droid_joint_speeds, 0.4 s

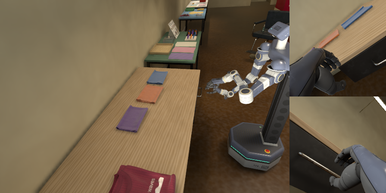R joints 63 17 -110 67 -117 -58 139, 551 -113 724, 94 0 -35, 35 0 94, 38, tips 15 21 124, 21 73 125, 4 73 125, -13 74 122, -27 76 109. L joints 41 74 -95 116 18 -79 80, 520 104 882, 34 -1 -94, -94 0 -34, 39, tips 15 -20 124, 21 -74 126, 4 -74 125, -12 -75 122, -27 -77 109. Torso joints 480. Base. Camera 584 1703 1801, 30 -79 -54, -95 -31 -9

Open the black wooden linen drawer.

[-1.21, 0.10, 1.00, -0.65, -0.02, -0.31, 0.31, 0.61, 0.000, 0.000, 0.000, 0.000, 0.000, 0.000, 0.000, 0.000, 0.000, 0.000, 0.000, 0.000, 0.000, 0.000, 0.000, 0.00, 0.00, 0.00, 0.00, 0.00, 0.00, 0.00, 0.59, 0.000, 0.000, 0.000, 0.000, 0.000, 0.000, 0.000, 0.000, 0.000, 0.000, 0.000, 0.000, 0.000, 0.000, 0.000, -0.001, 0.000, 0.000, 0.000]
